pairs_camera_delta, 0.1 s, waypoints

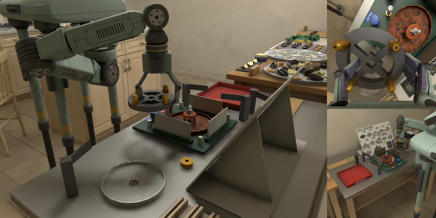R -15 -31 816, 3 91 41, 100 -2 -3, 99. Base. Camera 445, -2 -92 -40

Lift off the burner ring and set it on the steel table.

position x=-66 y=+17 z=-34 rotation rx=-0.3 ry=+2.9 rz=+2.4 grip=-11 | base forward=+0 left=+0 turn_left=+0.0
